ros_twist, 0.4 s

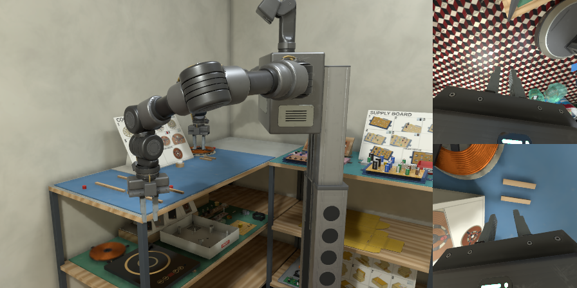R 415 -526 920, 0 -3 -100, -97 23 0, 36. L 500 399 913, 0 0 -100, -94 -35 0, 20. Base. Camera 296 1316 1312, 1 -98 -20, -100 -1 -1

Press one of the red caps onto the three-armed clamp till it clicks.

right_twist: {linear: {x: -0.031, y: 0.151, z: -0.017}, angular: {x: 0.05, y: 0.01, z: 0.86}}
right_gripper: {position: 0.036}
left_twist: {linear: {x: 0.000, y: 0.000, z: 0.000}, angular: {x: 0.00, y: 0.00, z: 0.00}}
left_gripper: {position: 0.020}
cmd_vel: {linear: {x: 0.000, y: 0.000}, angular: {z: 0.000}}
